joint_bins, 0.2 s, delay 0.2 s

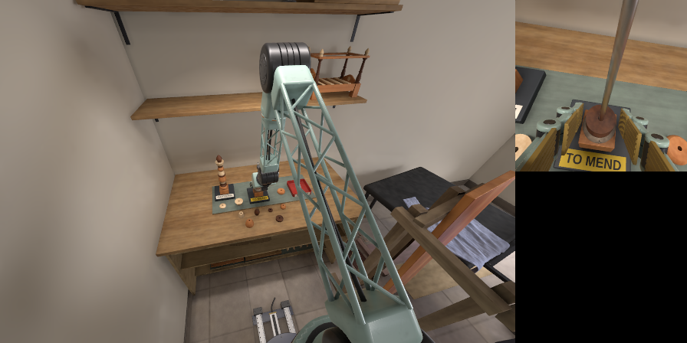R joints 0 56 118 0 -34 0, 903 -3 124, 64 0 -77, 0 -100 0, 60. Torso joints 334. Base. Camera 64 191 934, 76 -17 -63, -22 -98 0

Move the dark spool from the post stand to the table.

128 128 128 128 128 128 53 128 128 128 128
